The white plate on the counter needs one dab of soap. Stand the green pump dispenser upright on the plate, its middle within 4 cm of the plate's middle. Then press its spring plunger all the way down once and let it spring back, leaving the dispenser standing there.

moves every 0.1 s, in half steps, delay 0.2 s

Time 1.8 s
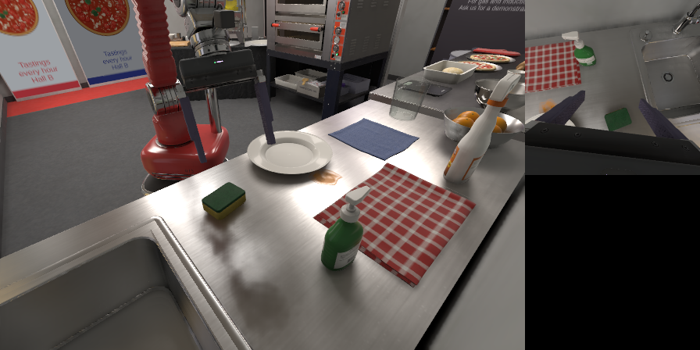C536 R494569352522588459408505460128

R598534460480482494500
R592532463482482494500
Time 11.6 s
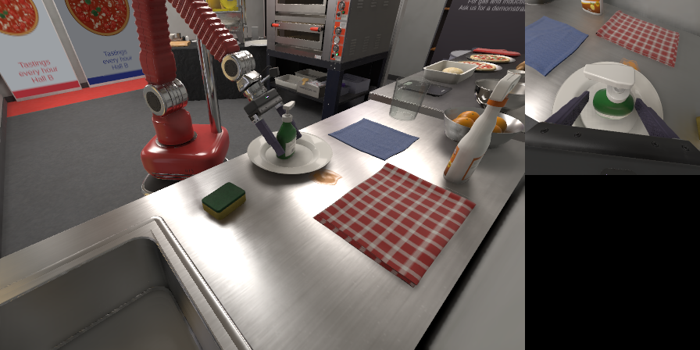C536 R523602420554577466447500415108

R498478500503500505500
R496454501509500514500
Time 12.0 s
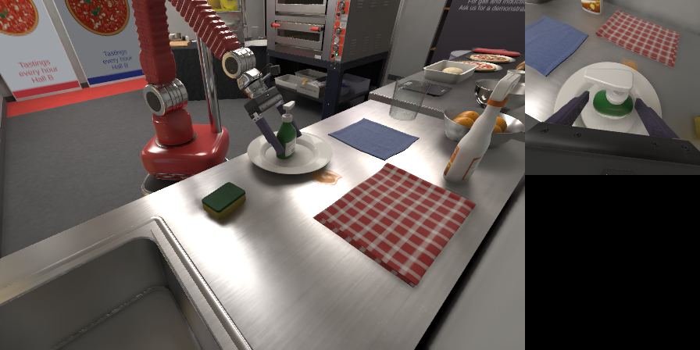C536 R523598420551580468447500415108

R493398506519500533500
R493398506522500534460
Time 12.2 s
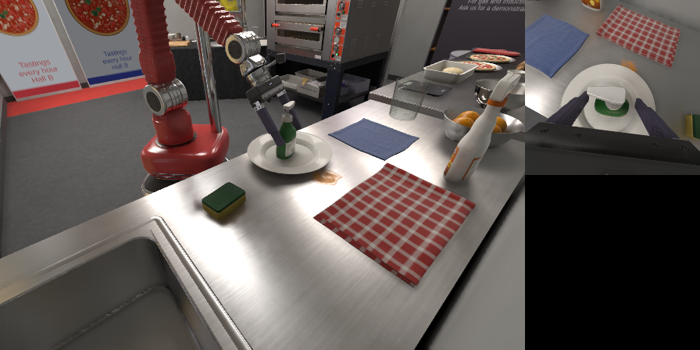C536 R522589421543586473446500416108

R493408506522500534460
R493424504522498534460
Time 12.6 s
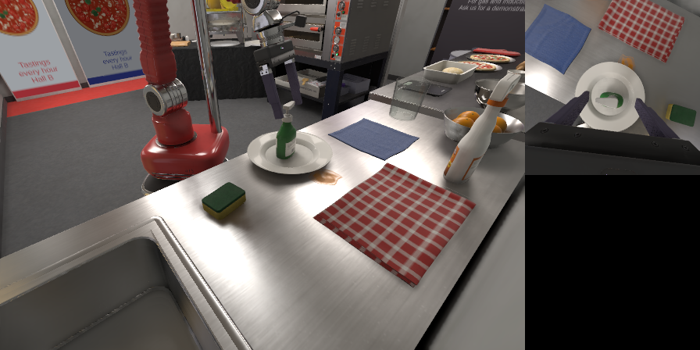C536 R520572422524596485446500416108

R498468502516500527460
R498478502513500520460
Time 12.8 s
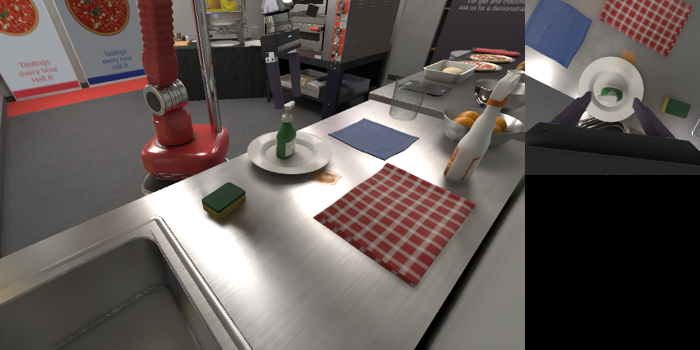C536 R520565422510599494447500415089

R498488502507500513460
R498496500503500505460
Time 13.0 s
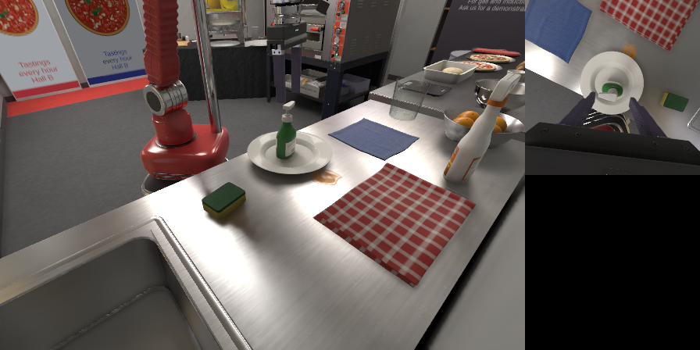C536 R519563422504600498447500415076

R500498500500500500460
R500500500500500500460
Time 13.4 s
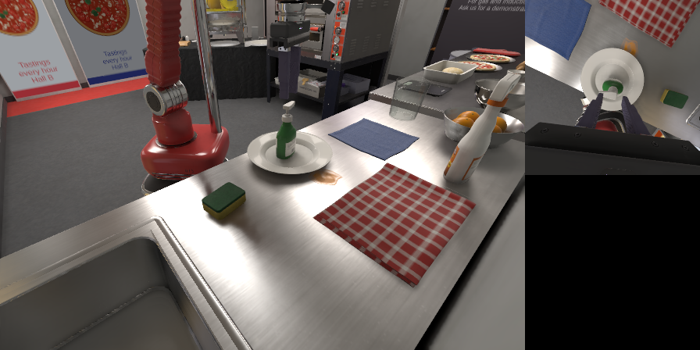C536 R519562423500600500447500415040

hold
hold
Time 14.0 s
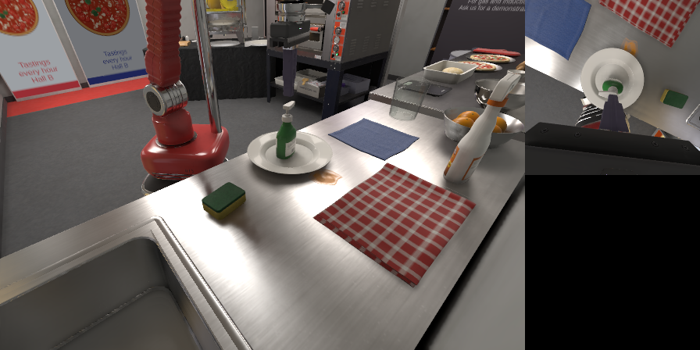C536 R519562423500600500447500415000

R498526500
R498530500
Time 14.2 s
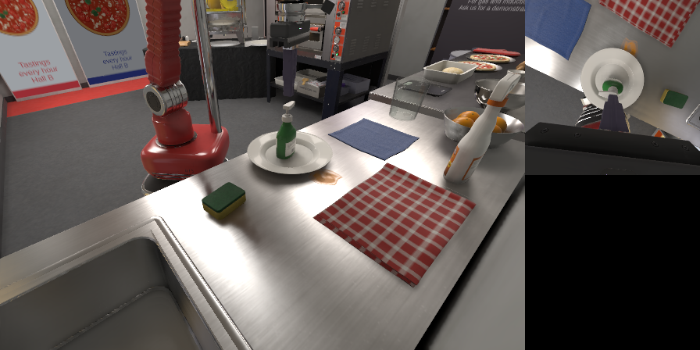C536 R519563423500600500447500415000

R496526501
R498524500
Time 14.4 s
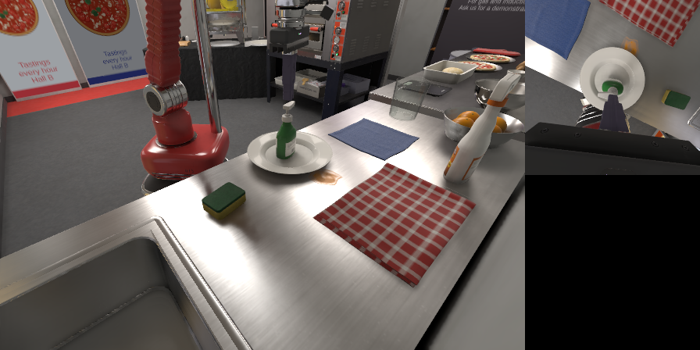C536 R519567423500600500447500415000

R498522500
R500522500
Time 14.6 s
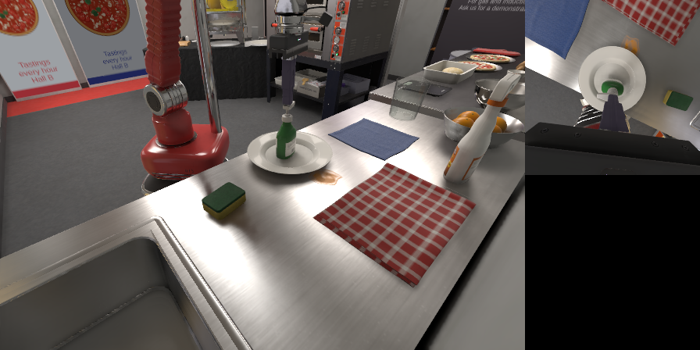C536 R519569423500600500447500415000

R500524500
R500526500
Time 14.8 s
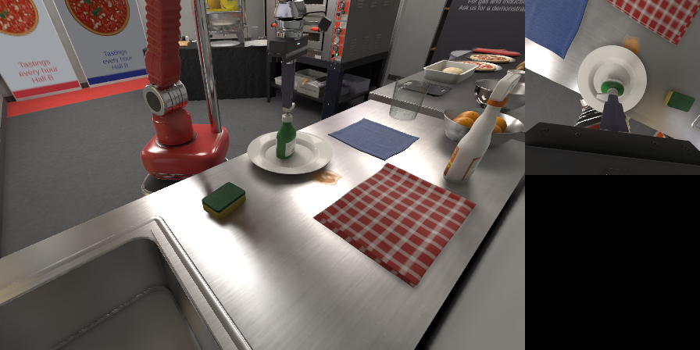C536 R519571423500600500447500415000

R500526500
R500526500
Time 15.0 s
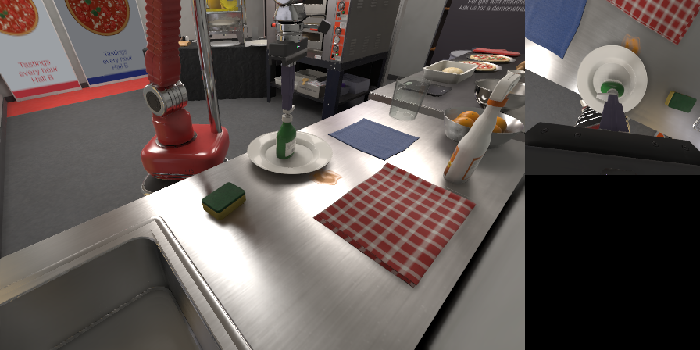C536 R519573423500600500447500415000

hold
hold
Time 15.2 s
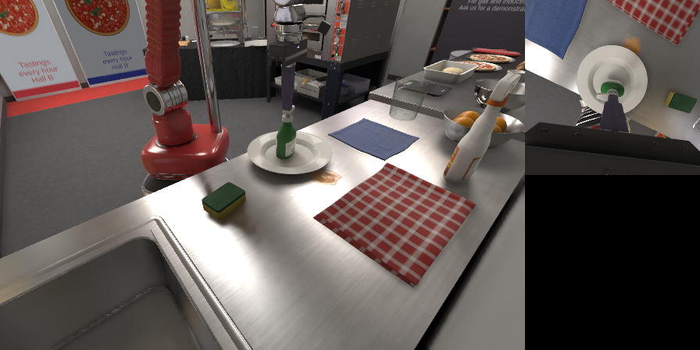C536 R519573423501600500447500415000

R500510500
R500496500
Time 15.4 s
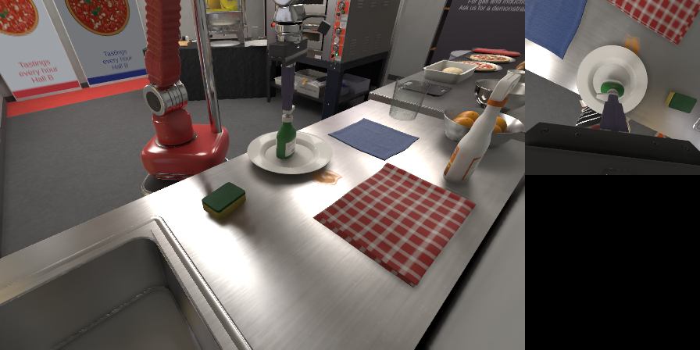C536 R519573423501600500447500415000

R500480500
R500468500500500500540
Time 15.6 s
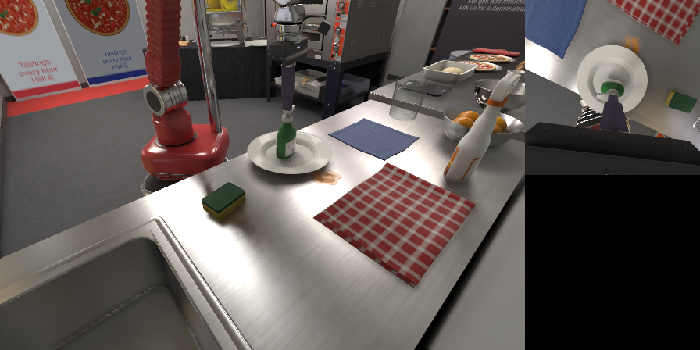C536 R519572423500600500447500415000

R498456500500500500540
R497444503500500500540
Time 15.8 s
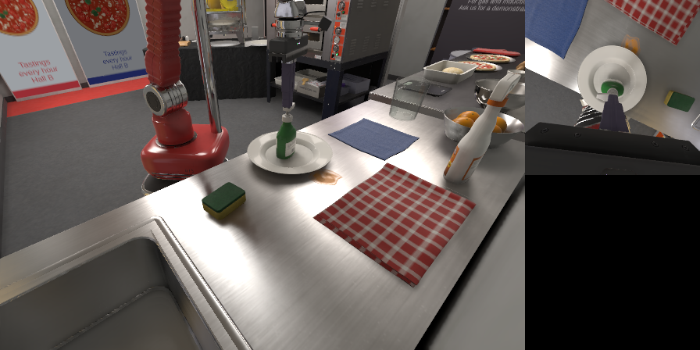C536 R519570423500600500447500415000

R486436509500500500540
R475432516500500500540
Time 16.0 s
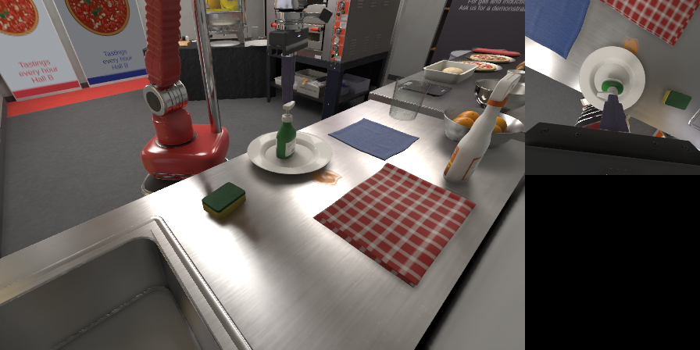C536 R518565423500600500447500415003

R466436522500500500540
R459442526500500500540
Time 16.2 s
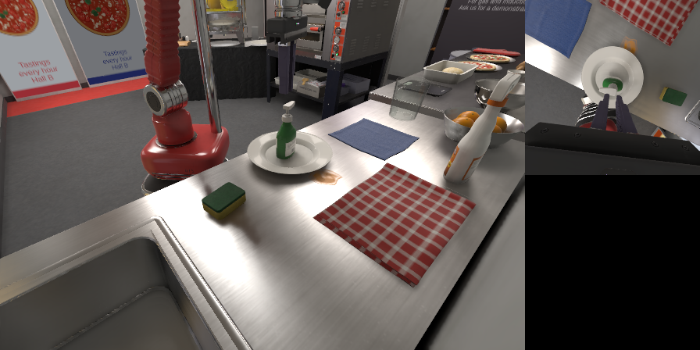C536 R517558424500600500447500415021

R457446528500500500540
R457448528500500502540
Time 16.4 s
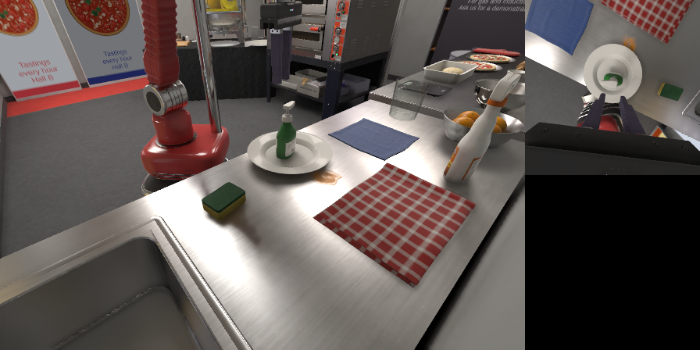C536 R512551427501600500447500415043

R466458522500500502540
R475468516500500500540
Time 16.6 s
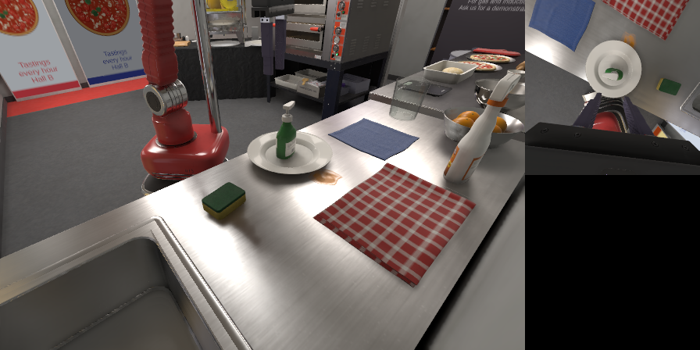C536 R507545430500600500447500415061

R488482509500500500540
R495492503500500502540
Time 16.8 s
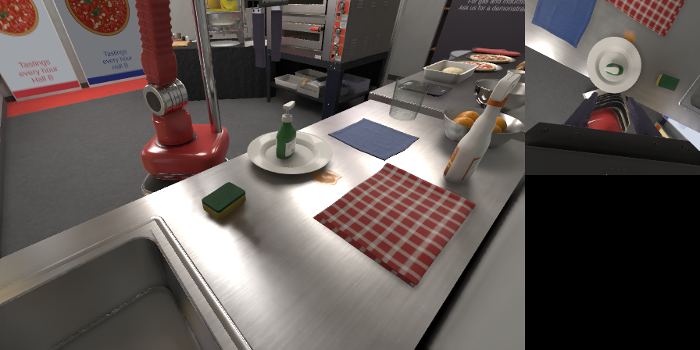C536 R504542431501600500447500415079

R500498500500500502540
hold
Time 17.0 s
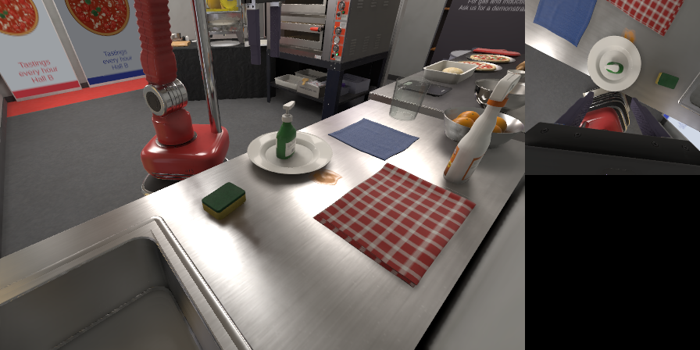C536 R504541432501600499447500415093

hold
hold
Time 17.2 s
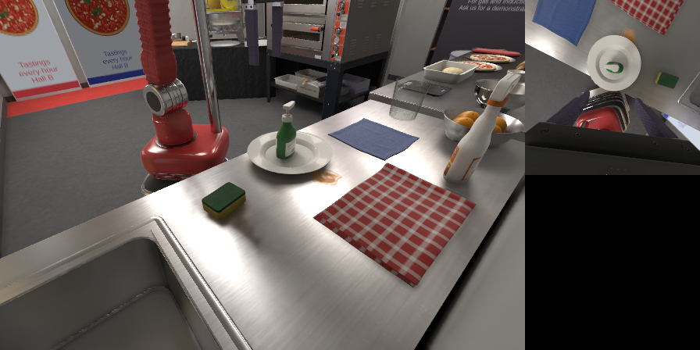C536 R504541432500600500447500415111

hold
hold
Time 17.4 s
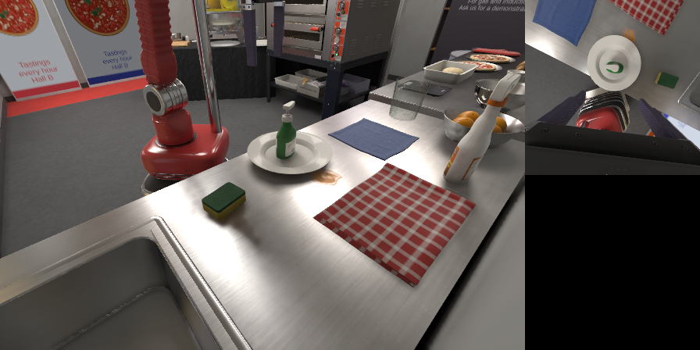C536 R504541432500600500447500415128

hold
hold
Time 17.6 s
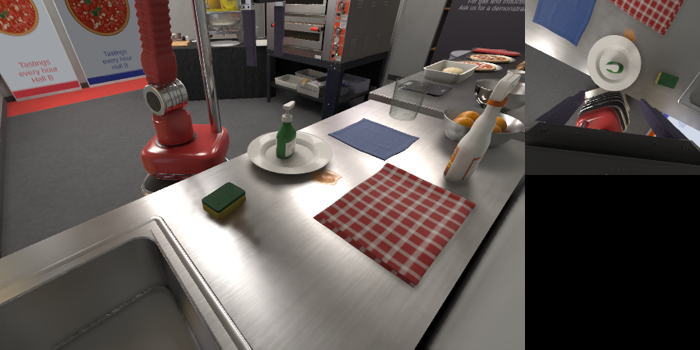C536 R504541432500600500447500415128

hold
hold
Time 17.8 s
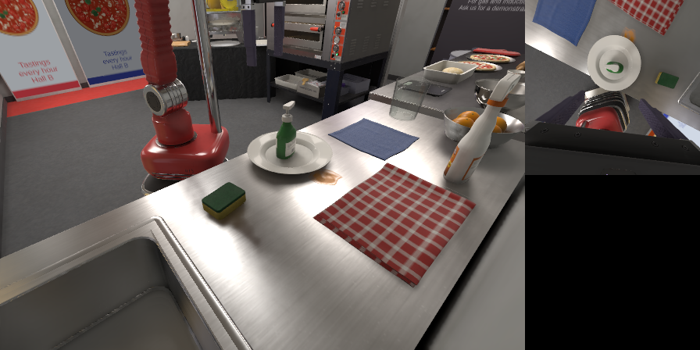C536 R504541432500600500447500415128

hold
hold
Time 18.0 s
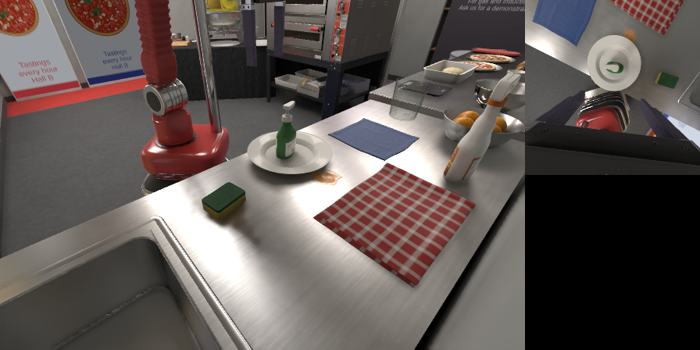C536 R504541432500600500447500415128

hold
hold
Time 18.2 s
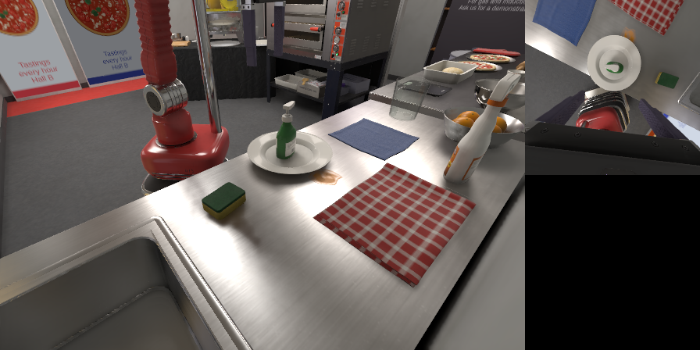C536 R504541432500600500447500415128

done
